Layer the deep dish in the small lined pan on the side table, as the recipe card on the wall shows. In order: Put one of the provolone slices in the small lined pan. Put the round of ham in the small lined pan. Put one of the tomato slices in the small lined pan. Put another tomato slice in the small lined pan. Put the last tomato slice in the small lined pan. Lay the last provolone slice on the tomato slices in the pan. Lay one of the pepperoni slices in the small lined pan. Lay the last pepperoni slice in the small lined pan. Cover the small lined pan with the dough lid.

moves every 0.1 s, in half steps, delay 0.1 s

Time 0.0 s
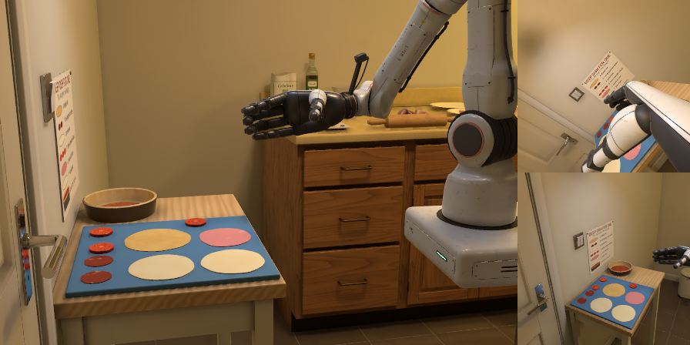C513 R509541576453512413412504548136t521485675i530648677m506649678r482650673l460647646e611461561

hold
Ri499500500m500497500
Ri497500500m500473498r500485502l500497502
Ri494500500m501438479r501441491l502469509
Ri493500499m502424446r502417458l509424494
Rm503446440r503431425l510414454
Rm502478458r502469435l506447436
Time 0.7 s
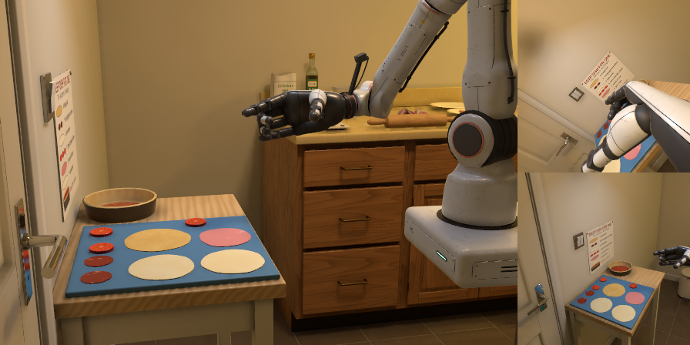C513 R509541576453512413412504548103t521484675i523645677m507573639r484572646l466587649e611461561

Rl501487452
Rm500498491r501500492l499502479
Ri500501500m500500493r501500497l501501493
R500498500t500506501i500496500m500500495l501500496
R500496500t500511501i500490500
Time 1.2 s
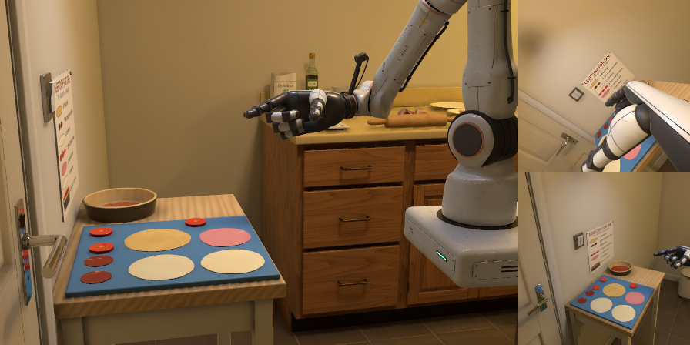C513 R509541576453512413412504548097t521485675i522643678m509562606r486557594l469555587e611461561

Rt500513501i500488500
Rt500513500i500489500
Rt500512500i500488500
Rt500512500i500488500
Rt500513500i500489500
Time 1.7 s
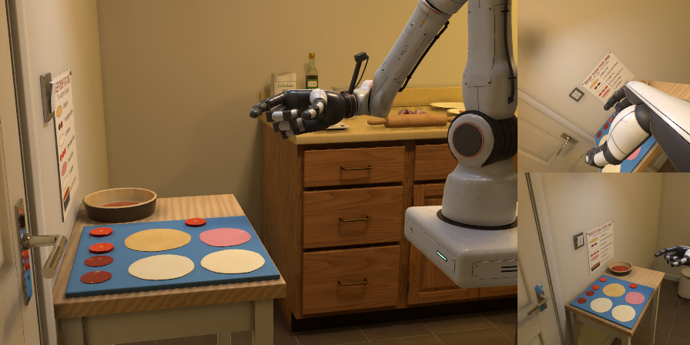C513 R509541576453512413412504548066t522505677i522624678m509562605r486557594l469555585e611461561

Rt499512500i499488500
Rt500511500i500488500
Rt500510500i500489500
Rt500510500i500495500 B500499500
Rt500499500i500498500l501500499 B502492500
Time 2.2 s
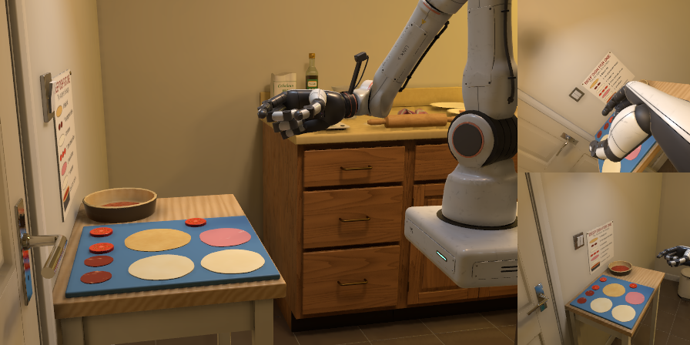C513 R509541576453512413412504548040t521523677i522606678m509562605r486557594l469555585e611461561

Rt500504500i500492499m500500498r500501498l501501498 B506480500
Ri500498500m500500501r500501500l501500500 B510466500
Ri500497500m500500501l500500499 B513454500
Rt500503500i499503500l500500501 B515446500
B515443500
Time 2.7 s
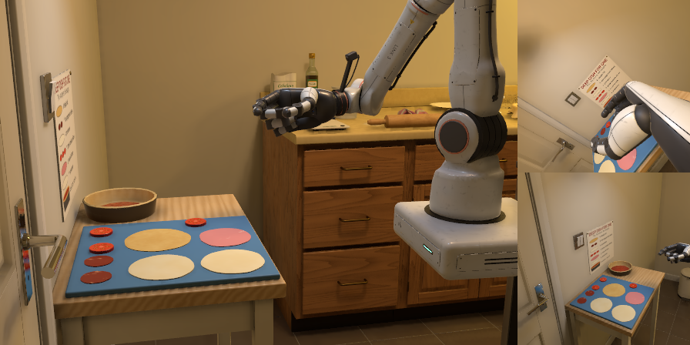C513 R502541591452512413412504548033t521528677i522602678m509561605r486557593l470555584e603461579

Rt500501500 B515445499
B514451499
R502498496 B512459500
B508471500
B504485500
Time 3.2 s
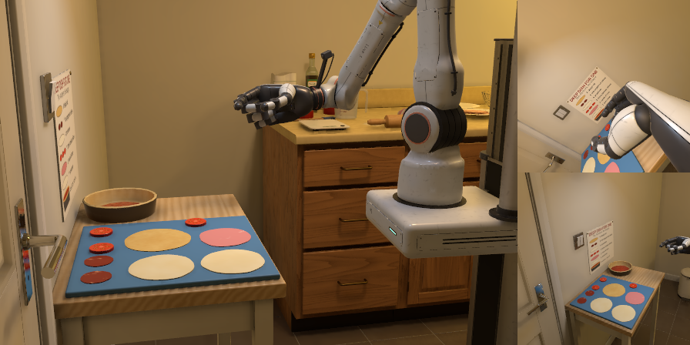C513 R491541617453512413412504548032t521529677i521604678m509562606r486558594l470556585e593461602

hold
hold
hold
hold
hold
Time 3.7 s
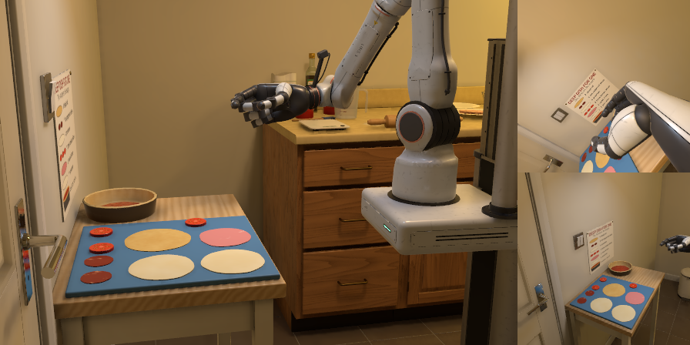C513 R491541618453512413412504548032t521529677i521604678m509562606r486558594l470556585e593461603

hold
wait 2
R500500497501498499500
R500500492501496499500
R502500487503494497500
R502502484504492496500
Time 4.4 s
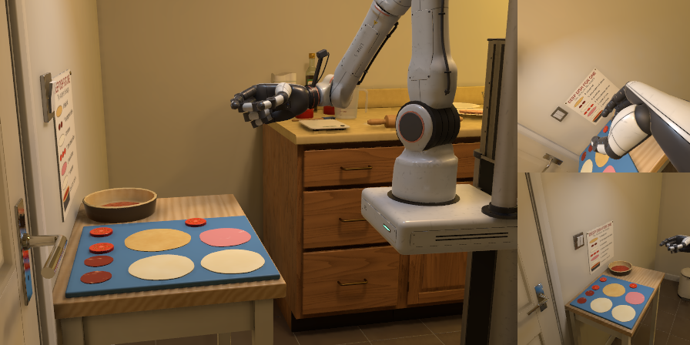C513 R491541617454513412411504546032t521529677i521604678m509562606r486558594l470556585e593461603

R503502480506488494500
R503504477507486493500
R503504475511484492500
R505506473513482490500
R509506472514482489500
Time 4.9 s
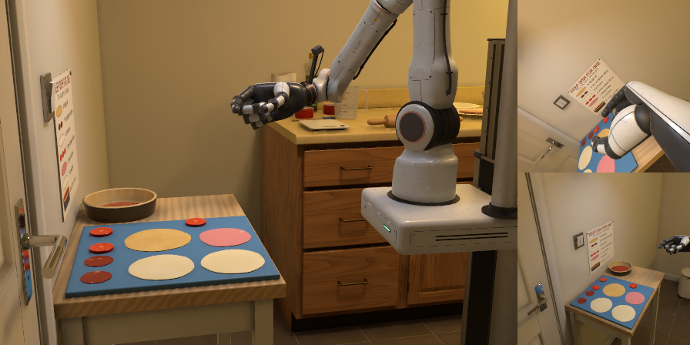C513 R492543611467522408407507535032t521529677i521604678m509562606r486558594l470556585e594461601

R509508472516480488500
R512510472519478488500
R513512476521478488500
R516510479523478486500
R517510483526478486500
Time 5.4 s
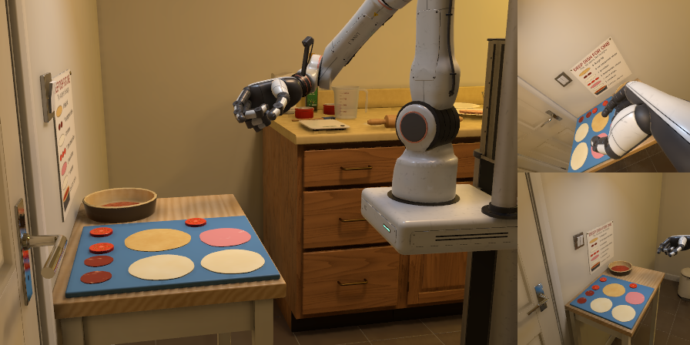C513 R496547604488540409403514519032t521529677i521604678m509562606r486558594l470556585e597461598

R517510489529478486500
R517510495533478485500
R516508502536480485500
R515504510537480487500
R514500520540482487500
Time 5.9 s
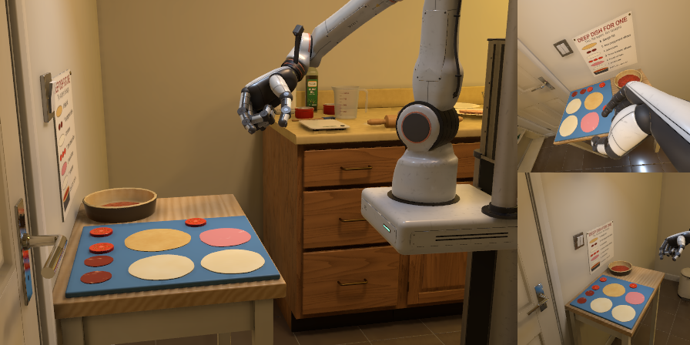C513 R502551603512565425403524505032t521529677i521604678m509562606r486558594l470556585e601461595

R508494528544484488500
R505486537547486491500
R500484547550488494500
R492496563555490497500
R481518579558492500500
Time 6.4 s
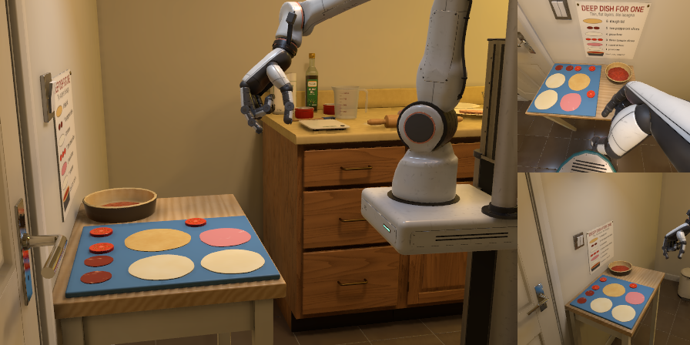C513 R504550615526588461405531505032t521529677i521604678m509562606r486558594l470556585e606462593

R473534584555492503500
R464536581552490505500
R457526574551488510500
R449516568551486515500
R442506558548482518500
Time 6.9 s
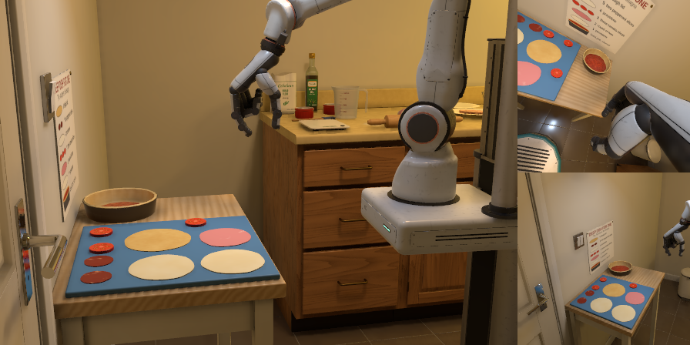C513 R495557640524597509403523509032t521529677i521604678m509562606r486558594l470556585e603461596

R434496547545478521500
R426488532543474522500
R420482515541472525500
R417478497536468526500
R418474479533464526500
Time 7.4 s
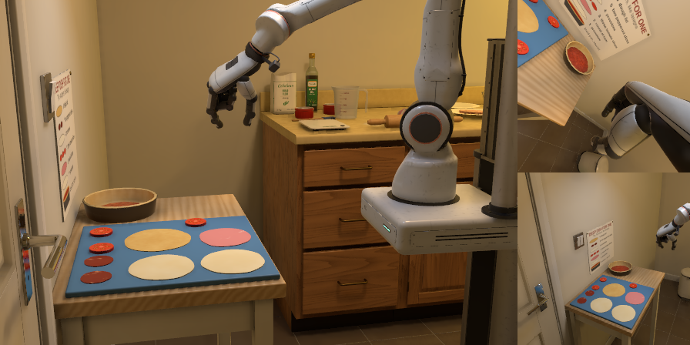C513 R474554651500588548400503493032t521529677i521604678m509562606r486558594l470556585e599461598

R417474460528460526500
R421476443524456525500
R428480428519456523500
R435484412518454522500
R445490400514452520500
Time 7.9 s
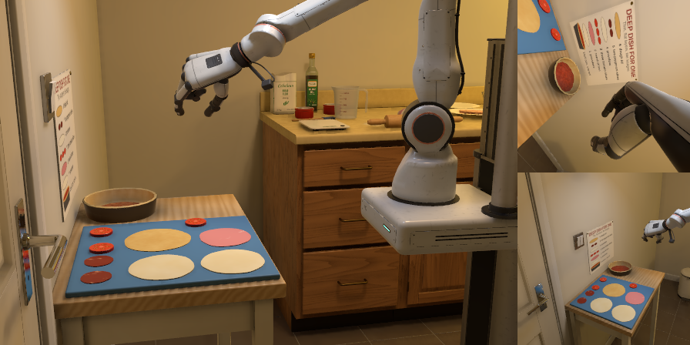C513 R450546637462571559411489456032t521529677i521604678m509562606r486558594l470556585e596461599

R456496390511450517500
R468502383507448513500
R481508377505448511500
R493512377504448507500
R503512378503450506500
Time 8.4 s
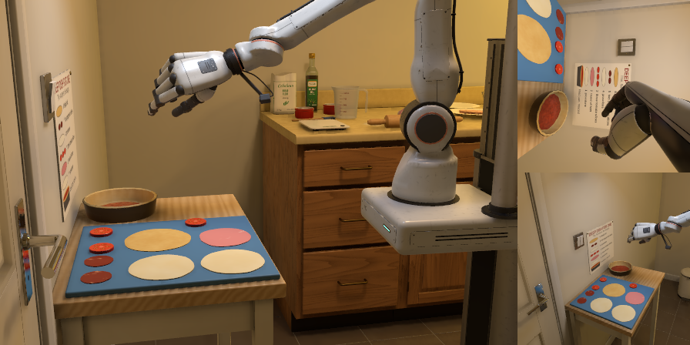C513 R439544605430558541442486420032t521529677i521604678m509562606r486558594l470556585e593461599

R512510377501450504500
R520504376503450503500
R525498376504448504500
R531496382506450503500
R538498392504452502500
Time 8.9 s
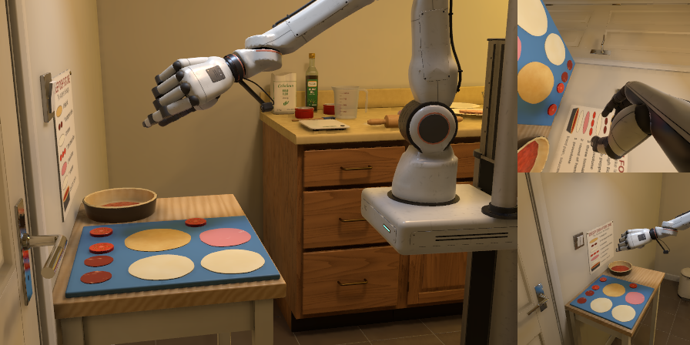C513 R443544570416553508484489402032t521529677i521604678m509562606r486558594l470556585e591461598

R542500402504454499500
R546504412504458499500
R545504426504462499500
R545506437504464499500
R544506447504470496500
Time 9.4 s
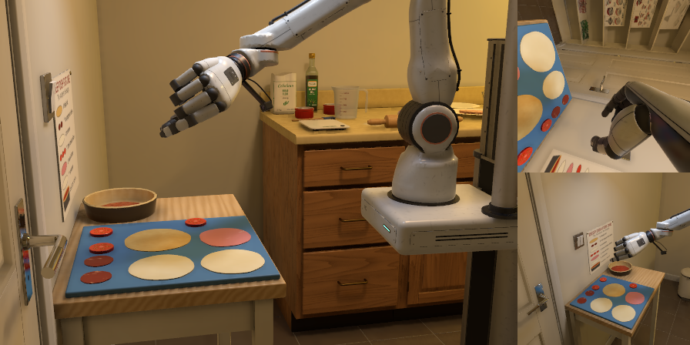C513 R454544544418553479522496403032t521529677i521604678m509562606r486558594l470556585e589461598

R541508456504474496500
R536508465503476497500
R530508474503480497500
R523506481503486497500
R517504486503490497500
